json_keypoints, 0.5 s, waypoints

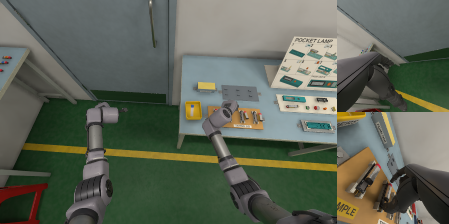R 454 -462 861, -21 -56 -80, 89 -44 7, 39, tips 15 9 125, 24 83 126, 5 44 74, -11 40 66, -27 38 59. L 663 219 833, 3 20 -98, -93 -34 -10, 96, tips 15 12 123, 26 -105 124, 5 -106 125, -16 -106 122, -40 -102 103. Base. Camera 218 -18 1644, 40 -12 -91, -29 -96 0
{"right": {"points": [479.8, -395.2, 957.1, 427.6, -448.7, 858.7, 480.4, -474.9, 862.7], "thumb": [15.0, 9.2, 124.6], "index": [23.8, 82.9, 125.5], "middle": [5.0, 43.6, 73.7], "ring": [-11.3, 40.2, 65.6], "little": [-27.1, 37.7, 59.0]}, "left": {"points": [659.6, 194.9, 951.0, 609.0, 198.9, 827.8, 717.4, 238.6, 839.1], "thumb": [15.0, 12.0, 123.1], "index": [25.9, -105.4, 124.4], "middle": [5.0, -106.2, 125.3], "ring": [-16.1, -106.3, 121.7], "little": [-39.7, -102.0, 103.2]}, "base": [0.0, 0.0, 0.000]}

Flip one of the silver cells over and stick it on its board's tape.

{"right": {"points": [470.0, -401.5, 975.8, 421.7, -447.3, 871.7, 474.0, -473.7, 875.6], "thumb": [14.9, 9.7, 124.6], "index": [24.1, 83.1, 125.6], "middle": [5.0, 43.2, 73.7], "ring": [-11.4, 40.2, 65.7], "little": [-27.1, 37.7, 59.1]}, "base": [0.0, -0.2, 0.000]}
